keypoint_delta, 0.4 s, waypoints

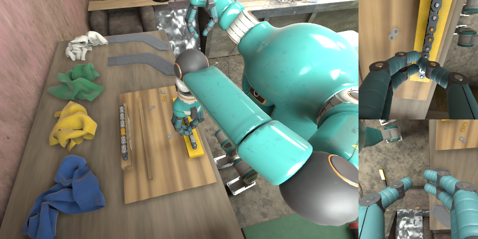R 76 321 641, 0 100 0, -98 0 -21, 18, tips 0 -18 145, 12 17 146, -12 17 147. L 28 476 331, 0 100 0, 95 0 32, 0, tips 0 8 145, 12 -6 146, -12 -6 146. Base. Camera 550, 0 79 61, 100 -1 0

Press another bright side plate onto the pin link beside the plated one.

R500500500t500499500i500500500m500500500 L509507510504500499495500501t500495498i500503499m500504498
